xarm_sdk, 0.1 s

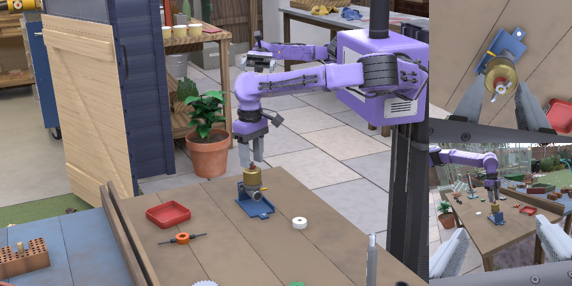R 397 -253 1060, 33 94 -7, 94 -33 11, 94. L 537 275 928, 1 -1 -100, 82 57 0, 43. Camera 822 1690 1543, -12 -93 -36, -99 15 -6
right.set_servo_cartesian([396.7, -252.9, 1059.7, 122.2, -82.5, 128.5])
right.set_gripper_position(850)
left.set_servo_cartesian([536.6, 275.4, 927.8, 179.9, 0.5, 124.5])
left.set_gripper_position(390)

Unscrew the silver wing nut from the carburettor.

right.set_servo_cartesian([396.9, -252.6, 1059.7, 122.3, -82.5, 128.4])
left.set_servo_cartesian([536.7, 275.3, 926.7, 179.9, 0.4, 124.0])
